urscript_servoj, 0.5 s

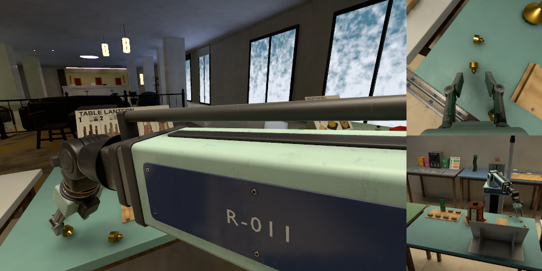R joints -31 85 20 20 3 -50 -5, 582 332 59, 47 33 -82, 57 -82 0, 46. Torso joints 663. Camera 102 209 365, 87 -42 -26, -43 -90 -2
servoj([-0.5459, 1.4768, 0.020, 0.020, 0.0458, -0.8701, -0.0810])
rq_move(132)
set_torso([0.663])

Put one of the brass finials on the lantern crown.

servoj([-0.5541, 1.4300, 0.029, 0.029, 0.0355, -0.8195, -0.0483])
